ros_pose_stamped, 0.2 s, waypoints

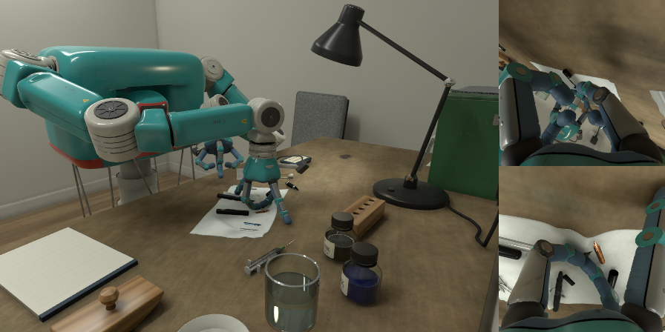R 514 13 -1, -1 -4 -100, -22 -97 4, 0, tips 0 -5 109, 92 0 113, 0 6 111, -93 0 111. L 348 50 37, 54 -46 -70, -55 44 -71, 6, tips 0 0 123, 20 0 91, 0 -19 91, -19 0 91. Camera 930 -500 315, -63 72 -31, 75 66 -1
right_pose: {position: {x: 0.5138, y: 0.0130, z: -0.0007}, orientation: {x: 0.994, y: -0.112, z: -0.003, w: 0.019}}
right_gripper: {position: 0.0000}
right_thumb: {thumb_x: 0.0000, thumb_y: -0.0046, thumb_z: 0.1090}
right_index: {index_x: 0.0916, index_y: 0.0000, index_z: 0.1125}
right_middle: {middle_x: 0.0000, middle_y: 0.0055, middle_z: 0.1106}
right_ring: {ring_x: -0.0928, ring_y: 0.0000, ring_z: 0.1111}
left_pose: {position: {x: 0.3482, y: 0.0504, z: 0.0367}, orientation: {x: -0.395, y: 0.834, z: -0.349, w: 0.161}}
left_gripper: {position: 0.0058}
left_thumb: {thumb_x: 0.0000, thumb_y: -0.0001, thumb_z: 0.1232}
left_index: {index_x: 0.0195, index_y: 0.0000, index_z: 0.0908}
left_middle: {middle_x: 0.0000, middle_y: -0.0193, middle_z: 0.0910}
left_ring: {ring_x: -0.0195, ring_y: 0.0000, ring_z: 0.0909}

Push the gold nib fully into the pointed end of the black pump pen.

right_pose: {position: {x: 0.5143, y: 0.0123, z: -0.0006}, orientation: {x: 0.994, y: -0.112, z: -0.003, w: 0.010}}
right_thumb: {thumb_x: 0.0000, thumb_y: -0.0033, thumb_z: 0.1086}
right_index: {index_x: 0.0926, index_y: 0.0000, index_z: 0.1110}
right_middle: {middle_x: 0.0000, middle_y: 0.0007, middle_z: 0.1071}
right_ring: {ring_x: -0.0918, ring_y: 0.0000, ring_z: 0.1119}
left_pose: {position: {x: 0.3485, y: 0.0502, z: 0.0369}, orientation: {x: -0.395, y: 0.834, z: -0.349, w: 0.161}}
left_thumb: {thumb_x: 0.0000, thumb_y: 0.0007, thumb_z: 0.1236}
left_index: {index_x: 0.0199, index_y: 0.0000, index_z: 0.0908}
left_middle: {middle_x: 0.0000, middle_y: -0.0198, middle_z: 0.0914}
left_ring: {ring_x: -0.0199, ring_y: 0.0000, ring_z: 0.0908}
